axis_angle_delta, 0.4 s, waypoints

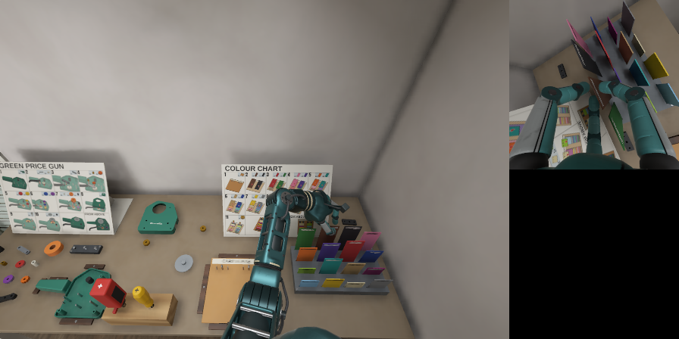R 122 -568 184, -48 -30 -82, 30 83 -48, 17, tips 0 -17 152, 15 9 153, -14 8 153. Base. Head -55 43. Camera 78 -68 841, 42 -60 -68, -82 -58 0

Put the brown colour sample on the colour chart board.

position: 0.3 0.0 -1.3; rotation: -0.14 -0.99 0.07 0.6; gripper: 0.1; thumb: 0.0 0.8 0.0; index: -0.8 -0.5 0.0; middle: 0.9 -0.5 -0.1
base: 0.0 0.0 0.0
head: 0.1 0.0
